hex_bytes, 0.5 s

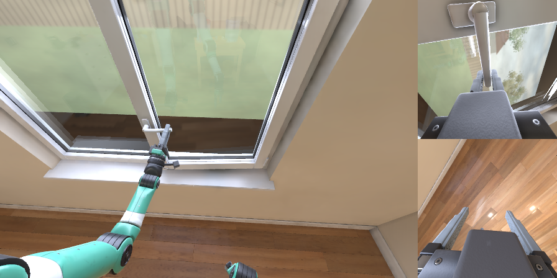R 100 846 15, 0 100 0, 54 0 -84, 80. L -183 507 525, 20 -29 94, 1 -95 -30, 17. Base. Camera 1828, 0 74 67, 100 0 0

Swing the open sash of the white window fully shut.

80080080080080080000085E7979457F476E7E4FFB800800800
